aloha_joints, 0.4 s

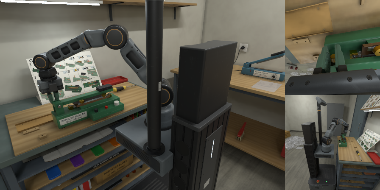R joints -47 30 83 0 67 49, 409 375 125, 0 0 -100, -4 -100 0, 14. Torso joints 430. Base. Camera -452 576 467, 68 -62 -39, -68 -74 -2
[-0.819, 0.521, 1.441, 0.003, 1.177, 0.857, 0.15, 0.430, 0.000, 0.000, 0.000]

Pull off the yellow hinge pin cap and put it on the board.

[-0.797, 0.558, 1.383, 0.006, 1.200, 0.833, 0.07, 0.430, 0.000, 0.000, 0.000]
